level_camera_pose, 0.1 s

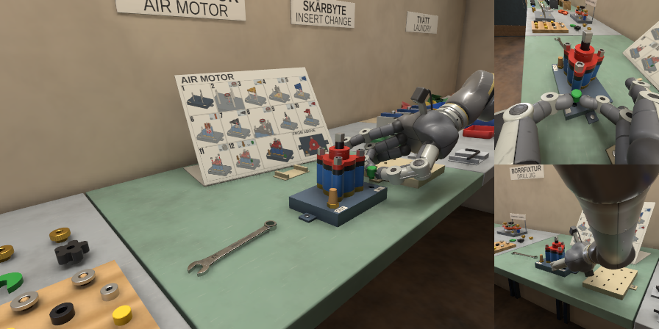R 232 196 551, -86 45 -23, -29 -7 95, 10, tips 0 -18 158, 30 95 176, 0 15 161, -30 94 176. Base. Camera 250, -2 28 96, 100 7 0
R558549388414545477471493595010t500500500i500500500m500500500r500500500 B500500500

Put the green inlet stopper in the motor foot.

R558551388414545477471493595000t500502498i500503499m500496498r500503499
